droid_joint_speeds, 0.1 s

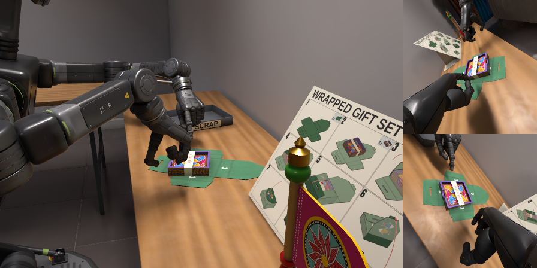R joints 107 83 -81 121 86 -74 22, 452 -342 837, -16 -5 -99, 94 29 -17, 29, tips 16 17 108, 16 78 110, 6 44 74, -10 40 66, -22 39 60. L joints 97 17 -77 74 104 -60 -35, 583 -66 811, 1 -13 -99, -8 99 -13, 0, tips 33 -78 95, 29 -110 122, 6 -40 64, -10 -38 58, -22 -37 55. Torso joints 128. Base. Camera 299 -1102 1211, 28 89 -35, 95 -31 -2

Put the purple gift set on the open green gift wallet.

[-0.03, -0.30, -0.01, 0.09, -0.40, -0.11, 0.86, 0.75, 0.012, 0.023, -0.002, 0.006, 0.025, -0.001, 0.000, 0.000, 0.000, 0.000, 0.000, 0.000, 0.000, 0.000, 0.000, 0.01, 0.08, 0.07, -0.01, 0.05, -0.09, -0.08, 1.00, 0.000, 0.000, 0.000, 0.000, 0.000, 0.000, 0.000, 0.000, 0.000, 0.000, 0.000, 0.000, 0.000, 0.000, 0.000, 0.000, 0.000, 0.000, 0.00]
